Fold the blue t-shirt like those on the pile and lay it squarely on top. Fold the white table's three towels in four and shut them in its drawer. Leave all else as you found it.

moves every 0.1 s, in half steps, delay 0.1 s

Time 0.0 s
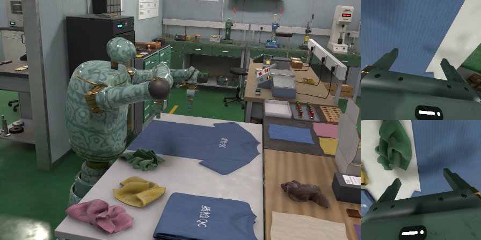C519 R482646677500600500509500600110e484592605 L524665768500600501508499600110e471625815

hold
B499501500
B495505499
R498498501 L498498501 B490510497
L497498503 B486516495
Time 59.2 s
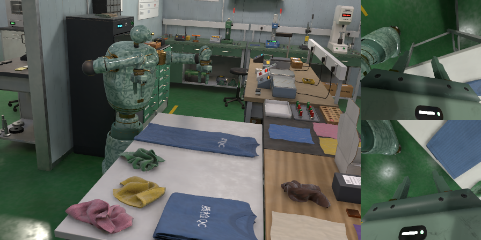C519 R444649770500600500569500427059e374608764 L549648870500600500569500428058e545617938

B501495504
B505489509
B509478518
B513469525
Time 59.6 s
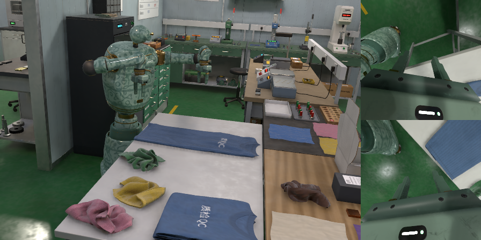C519 R446648768500600500571500429059e375608760 L548648870500600500571500429058e542617938

B516461531
B519455537
B522449543
B524444547
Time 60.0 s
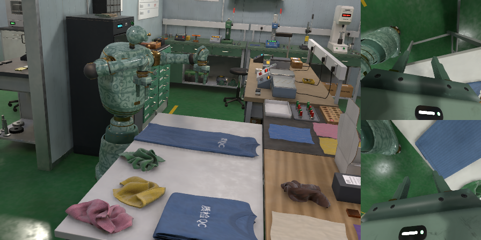C519 R452648755500600500577500436059e382608742 L544648866500600500577500436058e533617934

B526441549
B526440550
B527440550
B526441549
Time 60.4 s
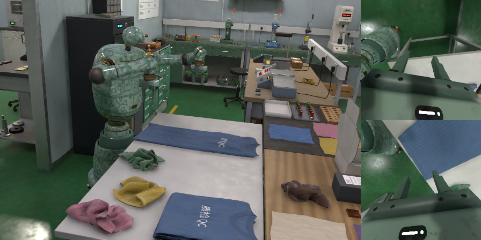C519 R464648737500600500585500448059e396608715 L539648860500600500585500448058e519617926

B525443546
B522447543
B520453538
B517461533
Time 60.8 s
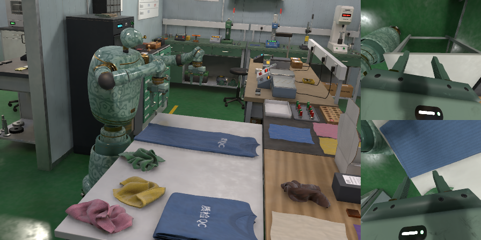C519 R477649721500600500591500459059e413608691 L535648854500600500591500460058e506617916

B513468526
B509477519
B506486512
B503493505
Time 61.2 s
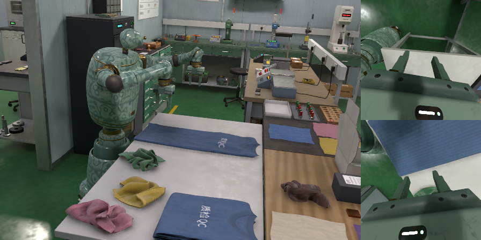C519 R485649714500600500594500466059e424608677 L534648850500600500594500466058e499617910

B503491501
B506481501
B511468503
B516457504
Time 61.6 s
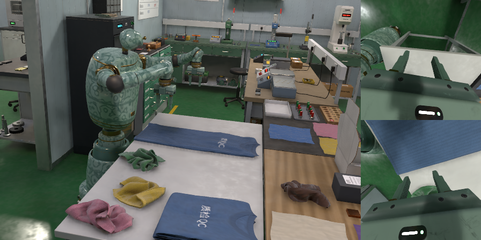C519 R486648710500600500594500467059e426608673 L534648846500600499594500467058e498617906

B519449505
B521443506
B522440507
B522439506
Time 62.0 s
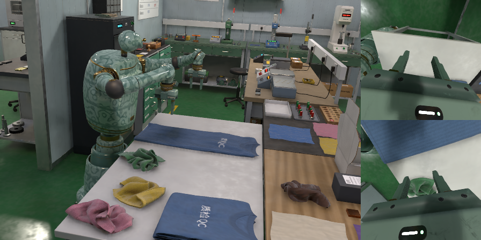C519 R489648687500600500595500468059e430608651 L535648825500600500595500468058e498617885

B521442506
B519447505
B517456504
B513466503
